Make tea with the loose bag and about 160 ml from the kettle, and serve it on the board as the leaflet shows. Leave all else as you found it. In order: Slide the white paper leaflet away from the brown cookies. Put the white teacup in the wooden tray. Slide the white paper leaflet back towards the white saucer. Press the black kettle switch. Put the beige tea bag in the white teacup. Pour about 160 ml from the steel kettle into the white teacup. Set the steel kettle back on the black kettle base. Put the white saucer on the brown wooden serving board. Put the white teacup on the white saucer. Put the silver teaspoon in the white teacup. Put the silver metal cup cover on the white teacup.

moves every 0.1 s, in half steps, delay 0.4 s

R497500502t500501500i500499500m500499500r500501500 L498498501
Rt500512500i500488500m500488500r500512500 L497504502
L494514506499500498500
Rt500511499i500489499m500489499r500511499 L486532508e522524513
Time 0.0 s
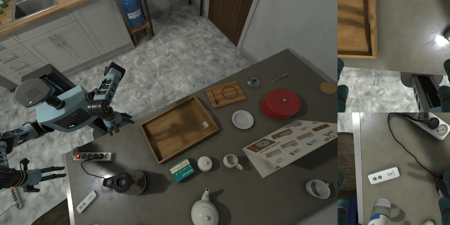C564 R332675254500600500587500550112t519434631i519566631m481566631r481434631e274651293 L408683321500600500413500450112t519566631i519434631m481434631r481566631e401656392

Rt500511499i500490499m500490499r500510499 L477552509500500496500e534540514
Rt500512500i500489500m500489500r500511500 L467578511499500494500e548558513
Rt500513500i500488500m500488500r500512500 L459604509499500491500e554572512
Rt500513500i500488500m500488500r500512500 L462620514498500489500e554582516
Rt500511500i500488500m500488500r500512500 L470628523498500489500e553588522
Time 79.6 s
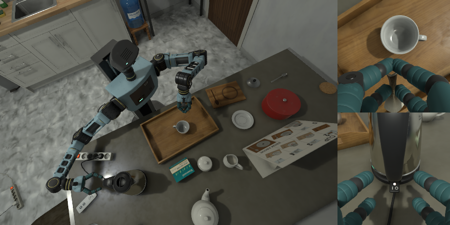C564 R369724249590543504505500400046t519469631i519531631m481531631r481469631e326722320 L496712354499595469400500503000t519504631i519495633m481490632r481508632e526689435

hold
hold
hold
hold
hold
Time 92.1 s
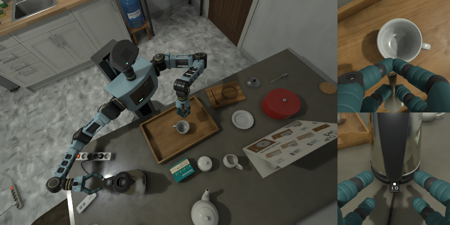C564 R369724249590543504505500400046t519469631i519531631m481531631r481469631e326722320 L494718345500595470400499500000t519504631i519495633m481490632r481508632e525691427

L494538466
L496542474
L496544481
L496544486
L497542490
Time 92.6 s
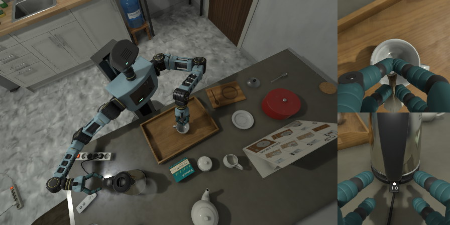C564 R369724249590543504505500400046t519469631i519531631m481531631r481469631e326722320 L492724336500595470400499500000t519504631i519495633m481490632r481508632e522692420

L500536496
L500532500500500500500
L499524503
L499516503
hold
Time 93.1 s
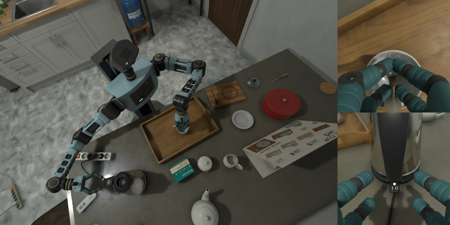C564 R369724249590543504505500400046t519469631i519531631m481531631r481469631e326722320 L491732332500595470400500500000t519504631i519495633m481490632r481508632e522696418

hold
hold
hold
hold
hold
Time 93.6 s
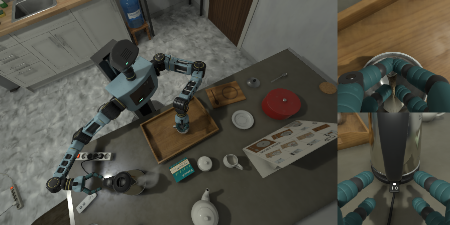C564 R369724249590543504505500400046t519469631i519531631m481531631r481469631e326722320 L491736332500595470400500500000t519504631i519495633m481490632r481508632e522698418

hold
hold
hold
hold
hold
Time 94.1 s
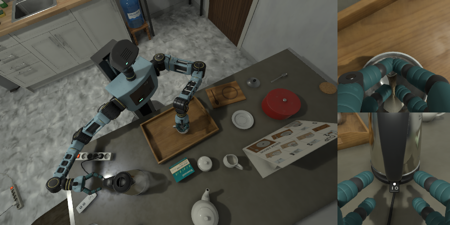C564 R369724249590543504505500400046t519469631i519531631m481531631r481469631e326722320 L491736332500595470400500500000t519504631i519495633m481490632r481508632e522698418

hold
hold
hold
hold
hold
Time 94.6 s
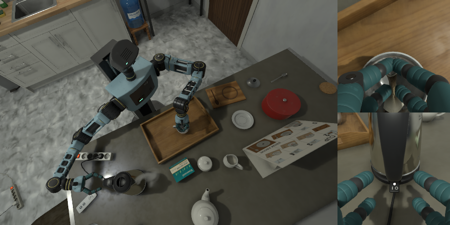C564 R369724249590543504505500400046t519469631i519531631m481531631r481469631e326722320 L491736332500595470400500500000t519504631i519495633m481490632r481508632e522698418

hold
hold
hold
hold
hold
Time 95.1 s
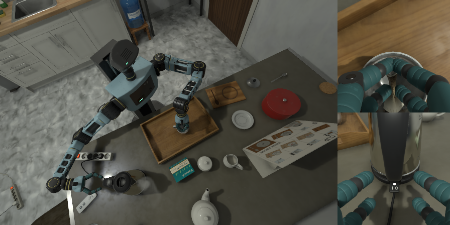C564 R369724249590543504505500400046t519469631i519531631m481531631r481469631e326722320 L491736332500595470400500500000t519504631i519495633m481490632r481508632e522698418

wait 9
Lt500471479m500545463r500457463
Lt500480486i500535473m500536475r500465475
Lt500497496i500511491m500514492r500487492
Lt500510500i500492498m500497498r500505498
Lt500510501i500489499m500495499r500508499
Lm500495499r500508499
Lr500505500
Lr500501500
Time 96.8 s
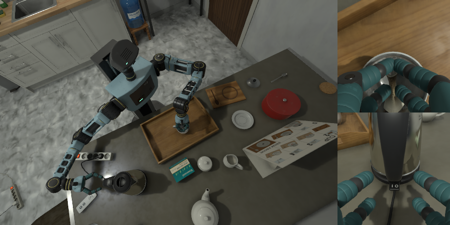C564 R369724249590543504505500400046t519469631i519531631m481531631r481469631e326722320 L491736332500595470400500500001t519509630i519492630m481488631r481511631e522698418

hold
Lm500501500
Lm500501500
L501496502
L501492502
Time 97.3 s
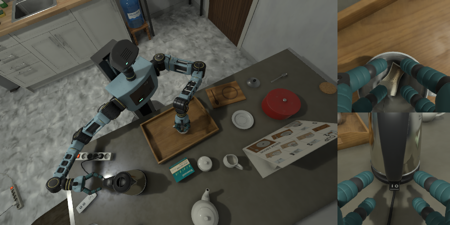C564 R369724249590543504505500400046t519469631i519531631m481531631r481469631e326722320 L491736332500595470400500500014t519515631i519484631m481484631r481516631e522698418

L499480503
L499466503
L502450503500502500500
L510438505501502497500e497468495
L528440511502504492500e500466504
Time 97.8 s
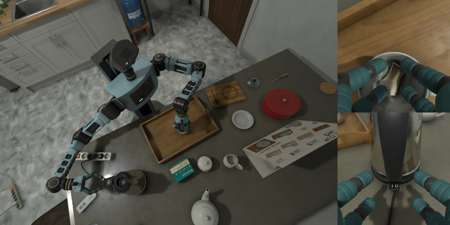C564 R369724249590543504505500400046t519469631i519531631m481531631r481469631e326722320 L491734332500595470400500500015t519515631i519484631m481485631r481516631e522697418

L552450520503506486500e504464519
L584466531504510479500
L611480541505514474500
L632490549506516468500
L644494553507516465500
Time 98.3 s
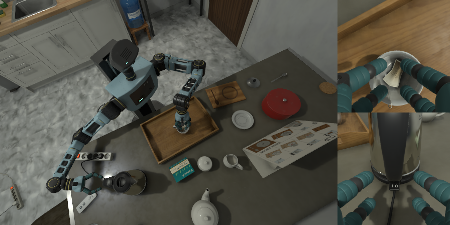C564 R369724249590543504505500400046t519469631i519531631m481531631r481469631e326721320 L496724334503596471400504502015t519515631i519484631m481485631r481516631e522692418

L650496554506516464500
L652496555506516464500
L652498555506516464500e510494567
L652500555505516462500
L652502555504516460500
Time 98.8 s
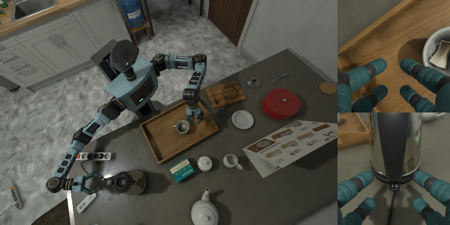C564 R369724249590543504505500400046t519469631i519531631m481531631r481469631e326722320 L519722342517595473403521512015t519515631i519484631m481485631r481516631e525690429

L652506555503516458500
L648516556501518455500
L640528553500520453500
L622540548499522452500
L601548540499522452500
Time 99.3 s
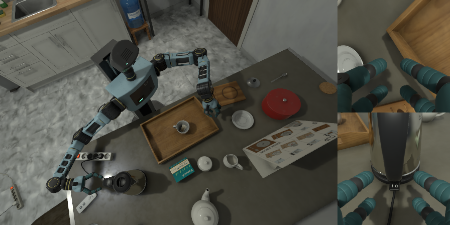C564 R369724249590543504505500400046t519469631i519531631m481531631r481469631e326722320 L548723352536589473412543523015t519515631i519484631m481485631r481516631e526691441

L571548529497518457500
L546542519496514467500
L523528512
L511516507498506489500
hold
